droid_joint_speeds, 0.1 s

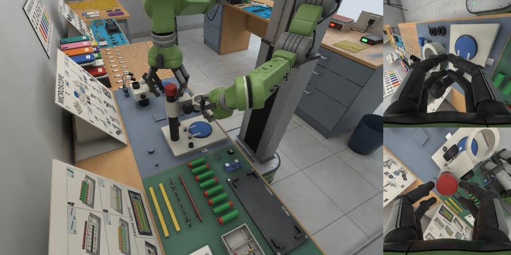R joints -37 51 12 39 135 127 30, 562 165 259, 0 -1 -100, -79 62 0, 47, tips 19 -31 147, 18 31 147, -18 31 147, -18 -31 146. L joints 27 -8 38 68 160 152 12, 436 201 170, -1 -71 -71, 1 71 -71, 0, tips 19 7 146, 18 -6 146, -18 -7 146, -18 6 146. Torso joints 835. Base. Camera 724 672 614, -31 -65 -70, -90 43 0

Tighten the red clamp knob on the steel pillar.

[-0.05, -0.23, 0.36, -0.11, -0.02, 0.02, -2.10, 0.63, 0.000, 0.000, 0.000, 0.000, 0.000, 0.000, 0.000, 0.000, 0.000, 0.000, 0.000, 0.000, 0.00, 0.00, 0.00, 0.00, 0.00, 0.00, 0.00, 1.00, 0.000, 0.000, 0.000, 0.000, 0.000, 0.000, 0.000, 0.000, 0.000, 0.000, 0.000, 0.000, 0.000, 0.000, 0.000, 0.00]
